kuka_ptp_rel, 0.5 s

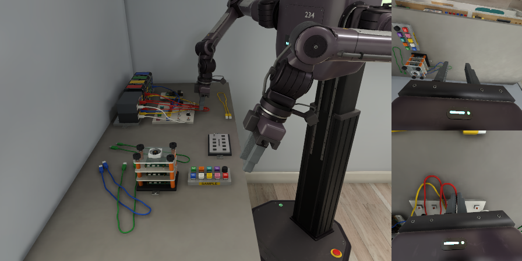R joints 81 104 -119 120 -48 -20 122, 278 -440 43, 13 -5 -99, 40 92 0, 3. L joints 93 65 -89 100 -72 -1 97, 555 293 249, 34 -17 -93, 47 88 1, 40. Torso joints 782. Base. Camera 922 760 640, -40 -79 -47, -88 47 -3

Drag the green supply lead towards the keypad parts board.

R: PTP_REL {A1 -2.32, A2 4.54, A3 0.68, A4 -3.04, A5 3.08, A6 4.24, A7 -13.71}
R: GRIP(0.0)
L: PTP_REL {A1 -0.02, A2 -0.06, A3 -0.02, A4 -0.12, A5 0.02, A6 0.02, A7 -0.06}
